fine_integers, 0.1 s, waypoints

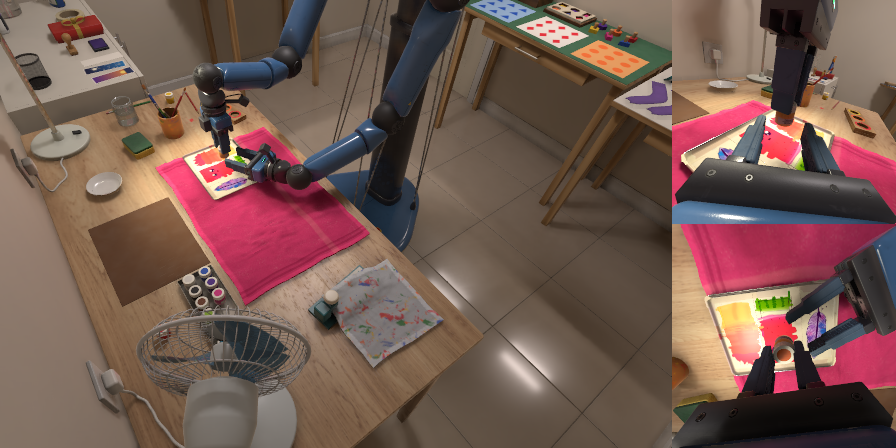R 599 -117 855, 0 0 -100, 6 100 0, 29. L 584 -80 825, 38 -92 -7, -93 -38 0, 50. Base. Camera 1043 797 1656, -47 -44 -76, -73 69 5
59883,-11651,85534,-873,-31375,-68,2889,58375,-7977,82470,15532,-10423,14413,4989,0,0,0

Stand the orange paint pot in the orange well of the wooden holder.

59820,-11667,85534,-642,-31372,-94,2475,58392,-8021,82466,15452,-10525,14350,4989,4,-5,0
